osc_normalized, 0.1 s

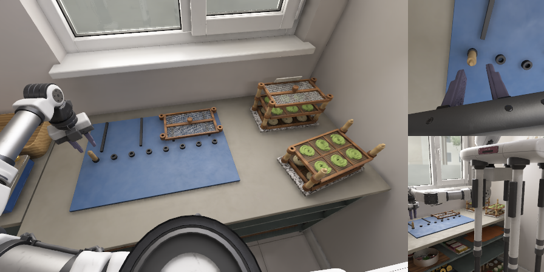R 707 337 869, 0 -1 -100, 45 -89 0, 34. Base. Head -10 50. Camera 246 -13 1399, 63 -11 -77, -18 -98 0

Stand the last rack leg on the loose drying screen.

[0.005, 0.018, -0.021, 0.000, 0.000, 0.000, 0.38, 0.000, 0.000, 0.000, 0.000, 0.000]
